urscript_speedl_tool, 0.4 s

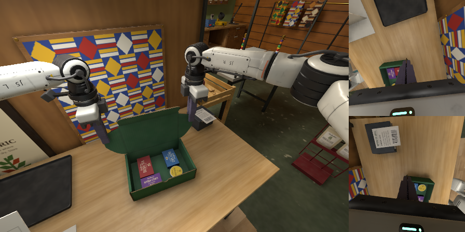R 70 393 454, 0 100 -1, 34 -1 -94, 2. L -250 393 335, 0 100 -1, -35 1 94, 2. Base. Camera 1363, 0 64 76, 100 0 0

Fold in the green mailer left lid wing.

speedl(in_tool([-0.009, 0.052, 0.003, 0.07, -0.01, 0.81]), a=5) # right
rq_move(254) # right
speedl(in_tool([-0.013, -0.052, 0.003, -0.09, 0.00, -0.82]), a=5) # left
rq_move(255) # left
set_base([0.000, 0.000, 0.000])
